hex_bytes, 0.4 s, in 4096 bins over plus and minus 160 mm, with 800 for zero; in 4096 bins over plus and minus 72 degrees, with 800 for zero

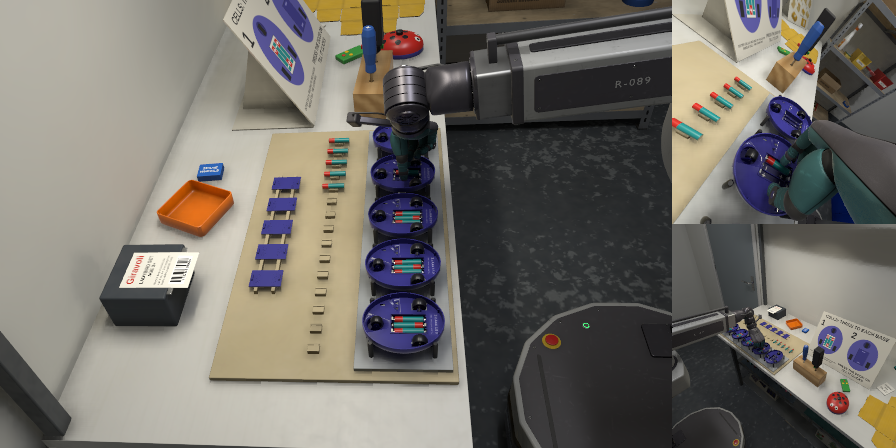R 59 714 880, -3 99 -11, 20 12 97, 12, tips 15 27 122, 15 70 123, 7 36 86, -9 31 78, -18 32 70. Base. Camera 778, -7 69 72, 100 10 0

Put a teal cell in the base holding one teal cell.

7FD7F67C0800800800DC88008008008047D7800800800800800800800800800800800800800
